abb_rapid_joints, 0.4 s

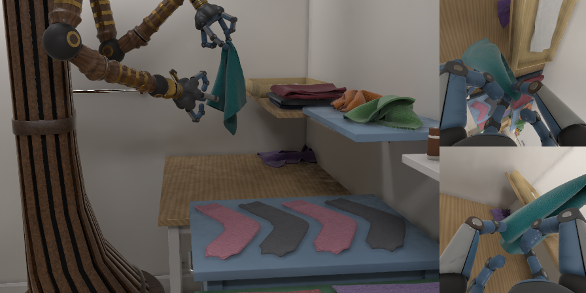R joints -54 -31 15 103 77 5 22, 507 -15 1067, 80 54 -25, 56 -83 0, 47, tips 0 -32 177, 34 0 132, 0 35 179, -34 0 133. L joints -48 5 26 129 2 -101 -121, 590 6 1279, 48 -27 -83, 74 63 23, 3, tips 0 8 177, 34 0 132, -4 -14 180, -34 0 132. Torso joints 724. Camera 46 -1943 1282, 25 95 -20, 97 -26 -1
T_ROB_R: MoveAbsJ [-54.4,-30.5,15.3,103.0,77.0,4.8,22.0], vmax, fine, tool0;
T_ROB_R: g_MoveTo 46.6;
T_ROB_R: Set_thumb [0.0,-31.6,176.5];
T_ROB_R: Set_index [34.0,0.1,132.2];
T_ROB_R: Set_middle [0.1,34.7,179.0];
T_ROB_R: Set_ring [-34.1,-0.2,132.7];
T_ROB_L: MoveAbsJ [-48.3,5.2,26.2,129.3,1.8,-100.5,-120.8], vmax, fine, tool0;
T_ROB_L: g_MoveTo 2.9;
T_ROB_L: Set_thumb [0.0,8.1,177.5];
T_ROB_L: Set_index [34.3,-0.4,132.0];
T_ROB_L: Set_middle [-4.0,-14.4,180.0];
T_ROB_L: Set_ring [-33.8,0.2,132.2];
Set_torso [724.3];

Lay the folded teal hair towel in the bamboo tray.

T_ROB_R: MoveAbsJ [-54.3,-29.9,15.5,102.4,76.6,4.6,22.2], vmax, fine, tool0;
T_ROB_R: g_MoveTo 46.7;
T_ROB_R: Set_thumb [0.0,-31.6,176.6];
T_ROB_R: Set_index [34.4,0.2,132.2];
T_ROB_R: Set_ring [-34.4,-0.2,132.8];
T_ROB_L: g_MoveTo 0.0;
T_ROB_L: Set_thumb [0.0,3.6,174.9];
T_ROB_L: Set_index [34.0,-0.4,132.4];
T_ROB_L: Set_middle [-0.1,-5.0,175.3];
T_ROB_L: Set_ring [-33.5,0.4,133.0];
